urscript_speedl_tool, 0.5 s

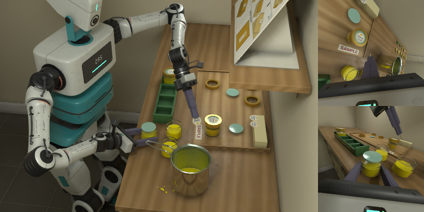R -55 1268 1426, 75 34 56, 60 0 -80, 65. L 138 1157 1425, 28 74 -62, 31 -68 -67, 0. Base. Camera 1290, -1 61 79, 100 1 0

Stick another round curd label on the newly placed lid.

speedl(in_tool([0.000, 0.000, 0.000, 0.00, 0.00, 0.00]), a=5) # right
rq_move(147) # right
speedl(in_tool([-0.162, -0.066, -0.048, -0.02, -0.49, 0.53]), a=5) # left
rq_move(255) # left
set_base([0.000, 0.000, 0.000])
